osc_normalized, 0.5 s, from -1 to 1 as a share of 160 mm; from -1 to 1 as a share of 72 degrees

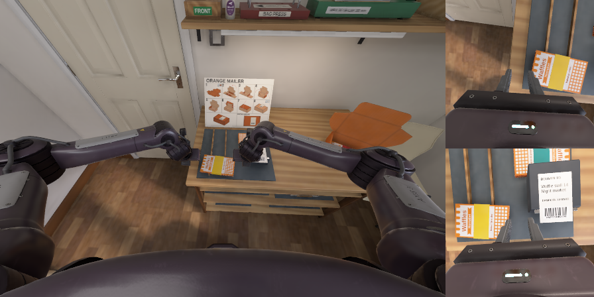R 538 -98 110, 44 -1 -90, -2 -100 0, 35. L 541 154 111, 43 -1 -90, -2 -100 0, 35. Base. Head 0 52. Camera 133 3 706, 62 0 -79, 0 -100 0

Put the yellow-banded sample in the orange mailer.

[-0.022, 0.001, -0.159, 0.000, 0.001, -0.045, 0.36, 0.074, -0.010, -0.156, 0.000, 0.000, -0.042, 0.37, 0.000, 0.000, 0.000, 0.000, 0.000]
